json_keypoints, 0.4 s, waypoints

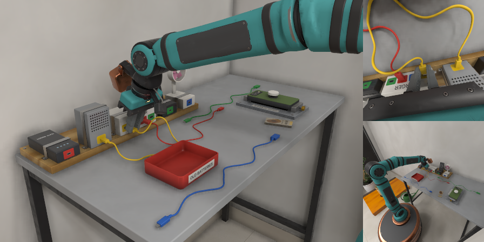R 703 -78 53, 39 -6 -92, 14 99 0, 16. Camera 131 576 431, 49 -78 -39, -85 -53 0
{"arm": {"points": [656.0, -71.0, 163.2, 700.5, -95.5, 53.0, 705.5, -60.1, 53.0]}}

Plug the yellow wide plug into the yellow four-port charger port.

{"arm": {"points": [668.2, -72.0, 163.2, 714.2, -88.8, 53.2, 717.0, -69.0, 53.2]}}
